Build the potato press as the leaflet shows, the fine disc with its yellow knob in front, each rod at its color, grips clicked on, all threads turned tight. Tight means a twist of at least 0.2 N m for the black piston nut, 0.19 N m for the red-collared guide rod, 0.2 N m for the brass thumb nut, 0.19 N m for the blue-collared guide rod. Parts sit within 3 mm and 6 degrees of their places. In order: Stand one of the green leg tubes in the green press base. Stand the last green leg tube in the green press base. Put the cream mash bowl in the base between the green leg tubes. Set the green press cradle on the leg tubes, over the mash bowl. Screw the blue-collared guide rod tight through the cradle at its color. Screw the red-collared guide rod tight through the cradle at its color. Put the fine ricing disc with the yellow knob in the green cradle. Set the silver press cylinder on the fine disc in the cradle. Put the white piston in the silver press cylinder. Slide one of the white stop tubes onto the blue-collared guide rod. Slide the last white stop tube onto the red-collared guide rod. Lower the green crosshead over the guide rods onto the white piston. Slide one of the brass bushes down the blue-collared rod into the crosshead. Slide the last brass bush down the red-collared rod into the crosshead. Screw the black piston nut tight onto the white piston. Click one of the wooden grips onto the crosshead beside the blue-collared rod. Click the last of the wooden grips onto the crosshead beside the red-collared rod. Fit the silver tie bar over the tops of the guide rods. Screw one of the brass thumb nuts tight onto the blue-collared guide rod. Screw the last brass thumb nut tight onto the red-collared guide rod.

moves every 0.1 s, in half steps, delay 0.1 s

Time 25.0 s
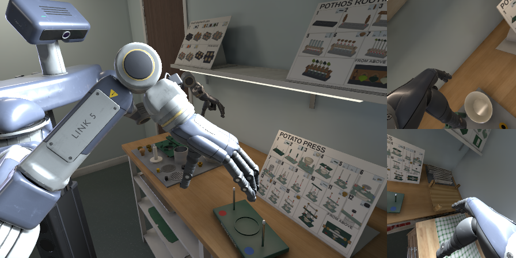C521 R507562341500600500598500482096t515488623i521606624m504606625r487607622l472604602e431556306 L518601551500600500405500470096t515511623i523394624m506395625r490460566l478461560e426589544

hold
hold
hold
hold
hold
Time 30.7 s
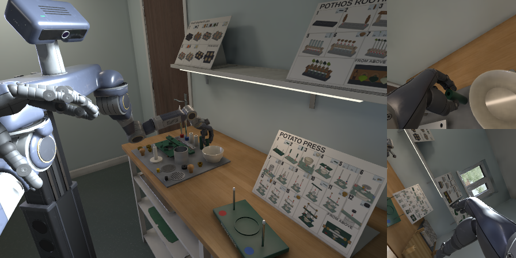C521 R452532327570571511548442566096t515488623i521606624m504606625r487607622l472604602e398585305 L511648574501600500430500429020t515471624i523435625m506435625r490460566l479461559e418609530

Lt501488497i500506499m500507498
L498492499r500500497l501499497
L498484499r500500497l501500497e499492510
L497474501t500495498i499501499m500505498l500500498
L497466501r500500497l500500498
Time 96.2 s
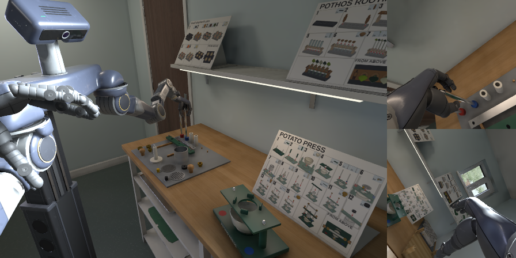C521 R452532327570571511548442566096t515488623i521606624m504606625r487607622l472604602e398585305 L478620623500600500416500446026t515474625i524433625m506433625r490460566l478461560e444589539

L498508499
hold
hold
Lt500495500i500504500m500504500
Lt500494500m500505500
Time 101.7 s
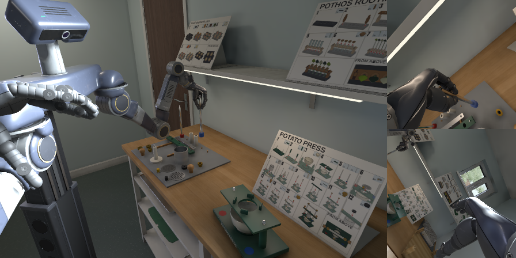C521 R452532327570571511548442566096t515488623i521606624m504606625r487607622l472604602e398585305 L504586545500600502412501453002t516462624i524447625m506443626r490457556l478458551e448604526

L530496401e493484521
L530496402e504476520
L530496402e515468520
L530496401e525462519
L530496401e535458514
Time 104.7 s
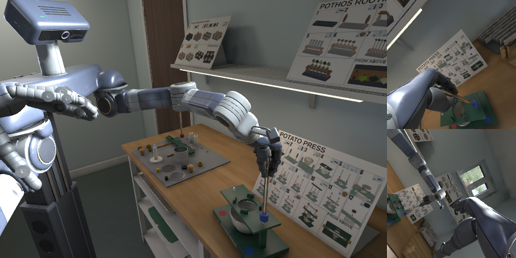C521 R452533326570571511548442566096t515488623i521606624m504606625r487607622l472604602e397585305 L547592397501600503416503446003t516462624i524446625m506443626r490457556l478458551e488548452

hold
hold
hold
hold
L498496508
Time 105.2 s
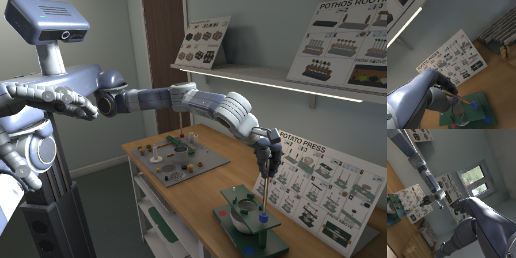C521 R452533326570571511548442566096t515488623i521606624m504606625r487607622l472604602e397585305 L547592396502600502416503446002t516462624i524446625m506443626r490457556l478458551e488548452

hold
hold
hold
L499502504
L501506504
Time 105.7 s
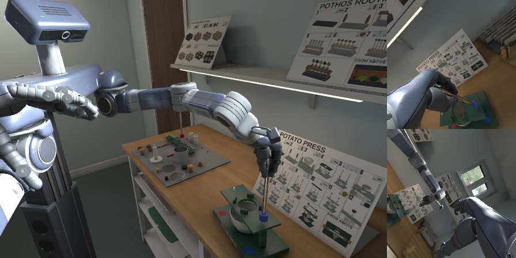C521 R452533326570571511548442566096t515488623i521606624m504606625r487607622l472604602e398585305 L547592397502600502416502446003t516462624i524446625m506443626r490457556l478458551e488548453

L501508504
L499506504t499487495m499511494
L499504504
L497502503
L494502504501500498500
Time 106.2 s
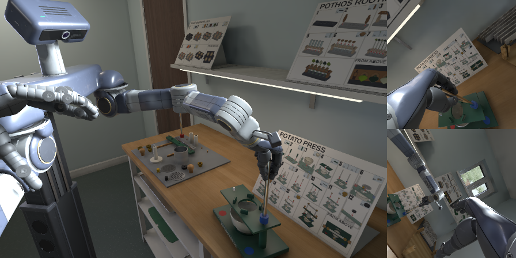C521 R452533326570571511548442566096t515488623i521606624m504606625r487607622l472604602e398585305 L547595397501600502416502446002t515462624i523446625m506443625r490457556l478458551e488549453

L492502506499500496500
L492500504
Le498496499
hold
hold
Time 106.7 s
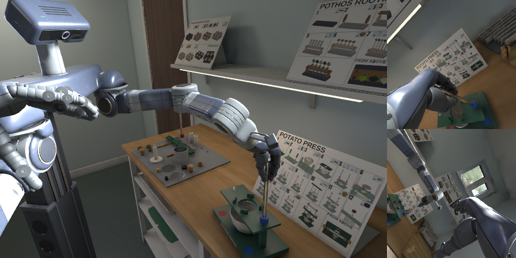C521 R452533326570571511548442566096t515488623i521606624m504606625r487607622l472604602e397585305 L547595397503600502416504446002t515462624i523446625m506443625r490457556l478458551e489549454

L496498505500544500500
L496500505500586500500e524498600
L496500507500604500500
L496500505499612502500e508520612
L497500503499606502500e499516592
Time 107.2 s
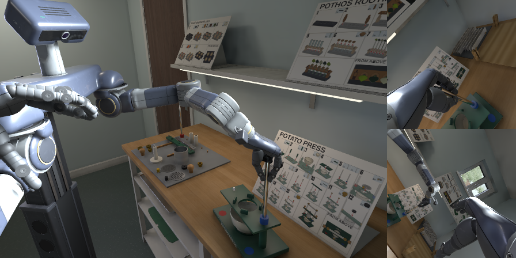C521 R452532326570571511548442566096t515488623i521606624m504606625r487607622l472604602e398585305 L546596398504600500400504507002t516462624i524446625m506444625r490457556l478458551e492549472

L497498503498594499500
L497498503498586499500e498532544
L497498503497582501500
L497498503497580501500t497487496i499506498
L497500501498570499500t497490497i499504498m500507497
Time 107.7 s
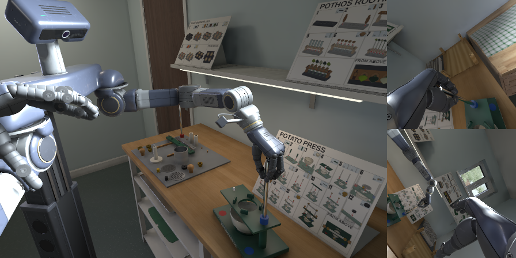C521 R452533326570571511548442566096t515488623i521606624m504606625r487607622l472604602e397585305 L546596398501600497446503584002t517462624i524446625m506444625r490457556l478458551e492558488

L497500501500512500500t499497499i500501499m500503499e499500496
L496498501501450503500t500500499i500499500m500499500
L496500501501420503500t500502500i500497501m500497500e500484500
L497500501501412503500t501503500i500496501m500497500e502516473
L498498499501408503500t499500500i500499500m501500500r500502505l501502504e505520447
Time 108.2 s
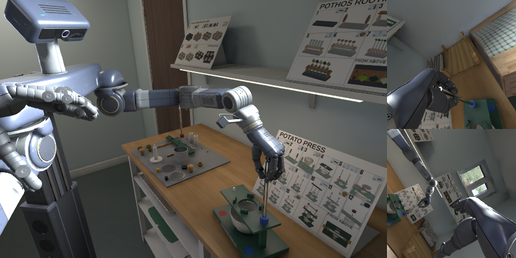C521 R452533326570571511548442566096t515488623i521606624m504606625r487607622l472604602e397585305 L546596398500600498419501559008t516464624i524443626m506440625r490457556l478458551e492558485

L500498500502398501500i500506500m501500500r500503510l501503509
L502498501504388501500t498499500i500506500r500502509
L499496502504386501500t499499500m500501500e493474386
L499496502504390499500t500493498i499502498m500505498r500500501l500500501
L499496504505440497500t501488496i498504497m499507497r500500497l500500498
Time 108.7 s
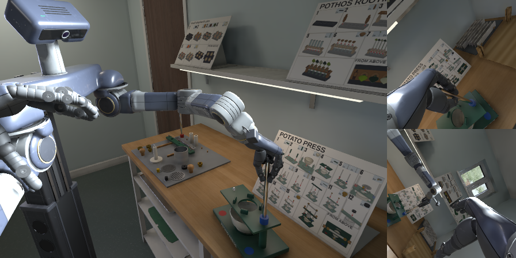C521 R452533326570571511548442566096t515488623i521606624m504606625r487607622l472604602e397585305 L547596397499600499404499472005t515464624i524448626m507439626r490460566l479461559e492556467

L496498505503526499500t502485495i498505497m499509496l501500497e506502527
R498498508500500500500 L497498510500588500500t501490497i499504499r500500497
L497498510500610500500t501492498i500501500m500508497r500500497l501499497e511516607
L498498508500610500500t498491497i500502499m500508497e502522589
R497498501 L498498506498602499500t497490496i499504498r500500497l500500498e498520571
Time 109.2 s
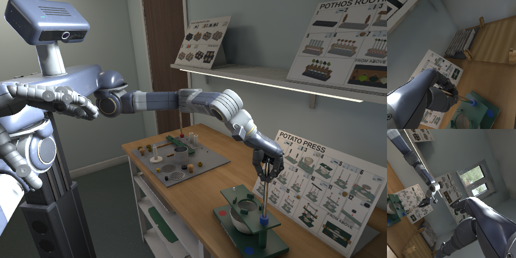C521 R452532327570571511548442566096t515488623i521606624m504606625r487607622l472604602e397585305 L546596398499600501405499530000t518460624i524448625m506441626r490460561l479460555e493558478

L499500504498596499500m500508496r500499497l500500498
L501498504498592499500t496490496l500500498
L501498504498588499500r500499498l500499498e499518496
L501498503499570497500t497492497i499503499m500505498
L499498502499506497500t499498500i500501500m500501500r500500501l500500501
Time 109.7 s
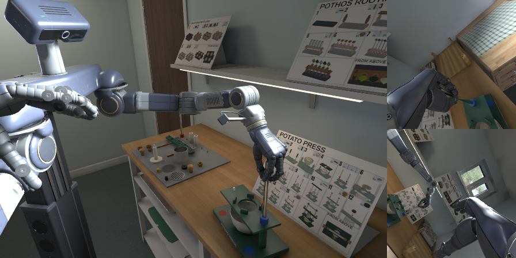C521 R452532326570571511548442566096t515488623i521606624m504606625r487607622l472604602e397585305 L546596398500600501457500590000t518461624i523449624m506442625r490459558l478460552e492563483

L499498502500444500500t500501500i500499500m500499500e501502504
L499498502500414500500t500501500i500497500m500497500e499524485
L500498500500402500500t500503499i500495500m500497499e497544453
L502498501500394500500t498501500i500500501m500501499r500501507l501501506
L501500503503388499500t498495499i500501500m500504499r500500506l501501505
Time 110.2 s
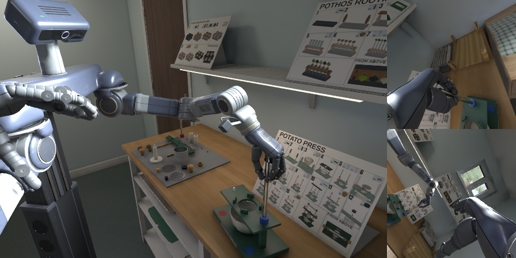C521 R452533326570571511548442566096t515488623i521606624m504606625r487607622l472604602e397585305 L546596397499600500411499545006t517463624i523446624m506438625r490459559l478460554e492568480

L499498502503386499500t499489497i499505499m500507498r500500502l500500502
L499496504503388499500t501485495i498505497m500507497r500500497l500500497
L499496504503406499500i499505498r500500497
L498498506503482499500t502489497i499503499m500506498r500500497l501499498
L498500508500564500500t502492498i500502500m500505498r500500497l501499498
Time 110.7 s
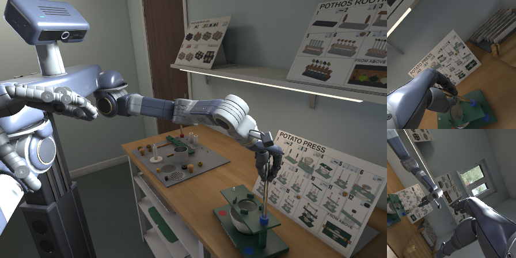C521 R452533326570571511548442566096t515488623i521606624m504606625r487607622l472604602e397585305 L547596397500600500410500456001t514461623i523449624m506440625r490460561l479461555e489563455

L497500510500604500500t502491497m500507497l501499498e516526600
L498500508500614500500t501489496i499503499r500499497l500500498
L496502505500610500500t499488496i498505498l500500498
L497500503500604500500t497488496l500499498e498512556
L499500504500600500500t497489496r499499498
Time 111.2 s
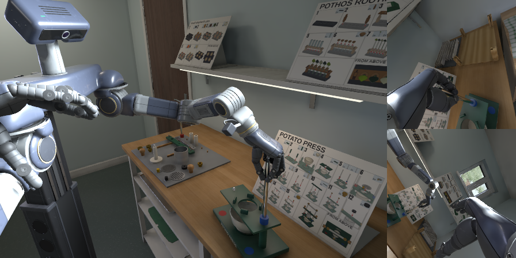C521 R452532326570571511548442566096t515488623i521606624m504606625r487607622l472604602e397585305 L546596398500600501417499556001t518460624i523447625m506442624r490459557l479460552e491570479

L499500504498596499500l500499499
L499500504496586499500t498491496i499504498m500504498
L499500502498524499500t499496499i500502499m500502499r500500501e497512489
L498500499500452500500t500501500i500499500m500499500l500501501e492534485
L497498501500414500500t500502500i500498500m500498500e489542475
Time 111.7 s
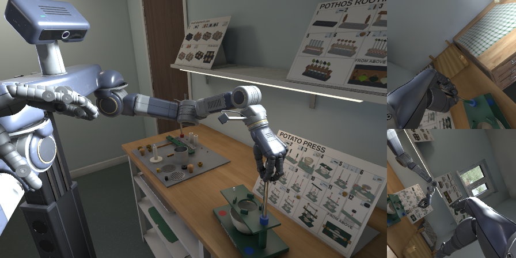C521 R452533326570571511548442566096t515488623i521606624m504606625r487607622l472604602e397585305 L546596398500600501441499581003t518462624i523448625m506441624r490458557l478459551e490574478

L499498502498400499500t500503500i500496501m500497500
L499498502501394498500t497501500i500503500m500499500r500501509l501502508
L499500502501388498500t498495499i500502500m500502500r500501508l501501507
L500498500500386500500t499489497i499505498m500505499r500500504l501500503
L499498502500390500500t501485495i498505497m500506498r500500497l501499498
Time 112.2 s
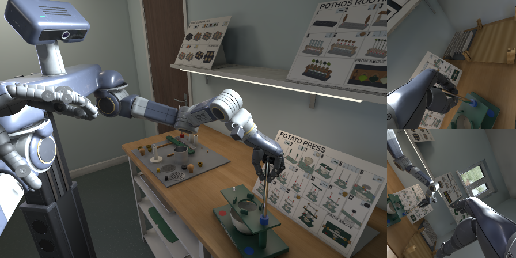C521 R452533326570571511548442566096t515488623i521606624m504606625r487607622l472604602e397585305 L546596397499600500400499492004t515462624i524447625m506440625r490459565l479461558e489573462

L499498504501408498500t501491497i499503498m500503498r500500497
L498498506501484498500i499502499m499504498r500500497l500500498e500486481
L498500506500564500500m499505498r500500497l500500498
L497500510500604500500t502492498i500502500m500507498l500500498
L497500510500614500500t500490497i500503499m500506498r500499497l500499498e507534589
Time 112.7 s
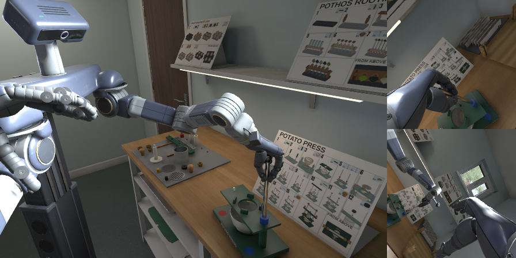C521 R452532326570571511548442566096t515488623i521606624m504606625r487607622l472604602e398585305 L546596397500600501400500498002t517461624i523447625m506441624r490460560l479460554e489574464

L498500506500614500500t498489496i499506498l500499498e503522575
L499500504498610499500r500499498l500499498
L499500504498606499500t496490496r500499498l500499498
L499500504498602499500t495490496e505486510
L499498502496576499500t497493498i499503499m500503499
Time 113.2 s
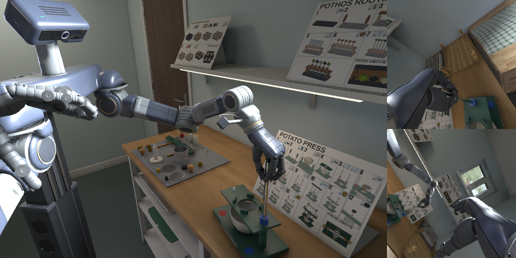C521 R452532326570571511548442566096t515488623i521606624m504606625r487607622l472604602e398585305 L546596398500600502438498578000t518459623i524448625m506441624r490458557l478459551e489577475

L500498500496500499500t500498500i500501500m500501500r500500501l500500501e492524480
L500498500498430499500t501501500i500499500m500499500l500501501e486542479
L500498500498402499500t501502500i500497500m500498500
L500498500499396497500t497501500i500498500m501499500r500501505l501502504
L500498500501390498500t496498499i499500500m501501500r500502508l501502507
